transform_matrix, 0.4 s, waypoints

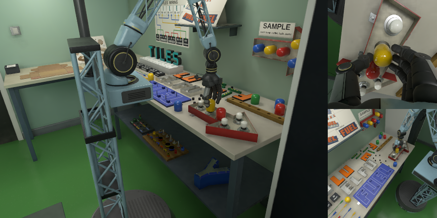R 551 -43 106, 3 2 -100, 87 50 3, 50, tips 0 -37 176, 30 32 178, 0 37 179, -30 31 178. Camera -162 -1074 630, 34 84 -42, 92 -39 -4
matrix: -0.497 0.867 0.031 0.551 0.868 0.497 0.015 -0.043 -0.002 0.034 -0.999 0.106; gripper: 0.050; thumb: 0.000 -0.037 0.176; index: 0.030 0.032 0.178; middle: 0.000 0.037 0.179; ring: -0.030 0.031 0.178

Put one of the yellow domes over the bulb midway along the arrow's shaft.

matrix: -0.496 0.868 0.035 0.552 0.868 0.496 0.017 -0.044 -0.002 0.039 -0.999 0.091; gripper: 0.035; thumb: 0.000 -0.028 0.174; index: 0.030 0.029 0.177; middle: 0.000 0.028 0.177; ring: -0.030 0.029 0.177
